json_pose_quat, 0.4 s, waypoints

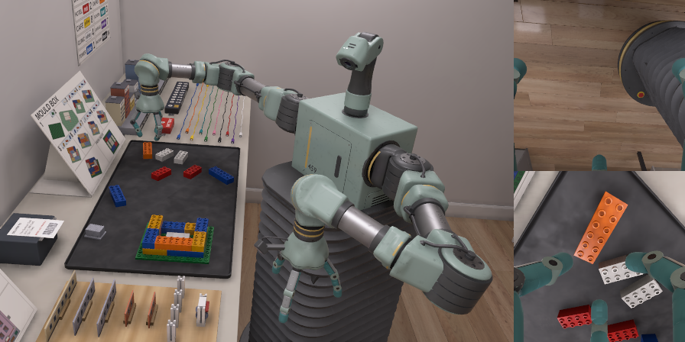R 307 -678 95, 0 2 -100, -92 40 0, 59, tips 0 -37 147, 32 19 147, -32 19 146. L 372 256 134, 0 0 -100, 0 -100 0, 142, tips 0 82 147, 71 -41 147, -71 -41 147. Base. Camera 926 828 843, -52 -71 -48, -83 55 8
{"right": {"position": [0.307, -0.678, 0.095], "rotation": [0.006, -0.547, 0.837, 0.006], "gripper": 0.059, "thumb": [0.000, -0.037, 0.147], "index": [0.032, 0.019, 0.147], "middle": [-0.032, 0.019, 0.146]}, "left": {"position": [0.372, 0.256, 0.134], "rotation": [0.000, -1.000, 0.000, 0.001], "gripper": 0.142, "thumb": [0.000, 0.082, 0.147], "index": [0.071, -0.041, 0.147], "middle": [-0.071, -0.041, 0.147]}, "base": [0.000, 0.000, 0.000]}

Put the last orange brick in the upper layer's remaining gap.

{"right": {"position": [0.302, -0.708, 0.056], "rotation": [-0.001, -0.553, 0.833, 0.000], "index": [0.032, 0.018, 0.147], "middle": [-0.033, 0.019, 0.147]}, "left": {"position": [0.372, 0.256, 0.133]}}
